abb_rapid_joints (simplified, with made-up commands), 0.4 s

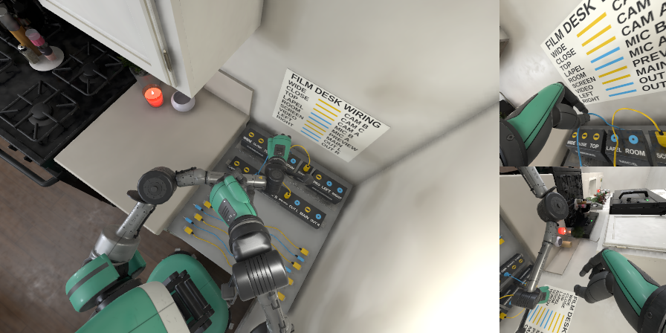R joints 130 -3 -35 61 81 -91 -53, 475 119 509, 70 25 -67, -32 95 1, 10, tips 15 29 125, 15 65 125, 6 44 74, -10 40 66, -21 39 60. L joints 129 21 -116 68 51 -76 99, 763 201 208, 47 22 -86, -61 -62 -49, 0, tips 15 -40 125, 17 -54 126, 7 -45 62, -10 -43 56, -22 -41 51. Torso joints 169. Base. Camera 355 17 1028, 29 22 -93, 77 -63 8
T_ROB_R: MoveAbsJ [129.6,-2.7,-35.1,61.0,81.3,-90.7,-52.8], v10, fine, tool0;
T_ROB_R: g_MoveTo 9.9;
T_ROB_R: Set_thumb [14.7,29.4,124.7];
T_ROB_R: Set_index [15.2,64.6,125.4];
T_ROB_R: Set_middle [6.3,44.0,74.2];
T_ROB_R: Set_ring [-9.7,40.2,65.8];
T_ROB_R: Set_little [-21.3,39.4,59.7];
T_ROB_L: MoveAbsJ [129.2,20.5,-115.9,67.9,51.2,-76.4,98.7], v10, fine, tool0;
T_ROB_L: g_MoveTo 0.0;
T_ROB_L: Set_thumb [15.1,-39.6,125.2];
T_ROB_L: Set_index [16.5,-53.6,126.2];
T_ROB_L: Set_middle [6.6,-44.9,62.5];
T_ROB_L: Set_ring [-10.0,-42.8,56.0];
T_ROB_L: Set_little [-21.7,-41.5,51.1];
Set_torso [168.9];
Set_base [0.0,0.0,0.0];

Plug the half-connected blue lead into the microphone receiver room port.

T_ROB_R: g_MoveTo 9.7;
T_ROB_R: Set_index [14.3,64.2,125.3];
T_ROB_R: Set_middle [6.3,43.6,73.4];
T_ROB_R: Set_ring [-9.8,40.5,65.6];
T_ROB_R: Set_little [-21.1,39.5,59.7];
T_ROB_L: MoveAbsJ [131.6,23.4,-112.2,75.9,53.6,-79.7,101.5], v150, fine, tool0;
T_ROB_L: Set_thumb [16.6,-60.1,116.6];
T_ROB_L: Set_index [20.3,-31.5,116.6];
T_ROB_L: Set_middle [6.6,-44.9,62.4];
T_ROB_L: Set_ring [-10.1,-43.1,55.7];
T_ROB_L: Set_little [-21.3,-41.5,51.1];
Set_base [0.1,0.0,0.0];
